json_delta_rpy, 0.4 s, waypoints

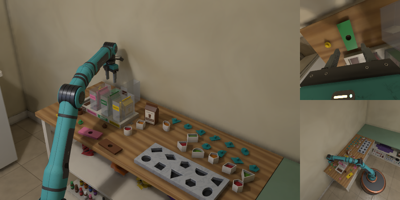R 694 605 127, -1 0 -100, 26 -97 0, 65. Base. Camera -104 -1220 1103, 45 74 -50, 86 -51 2

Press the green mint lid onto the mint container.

{"arm": {"position": {"x": 4.0, "y": 7.1, "z": -43.0}, "rotation": {"roll": 0.0, "pitch": 0.0, "yaw": 5.5}}, "base": {"forward": 0.1, "left": 0.0, "turn_left": 0.0}}
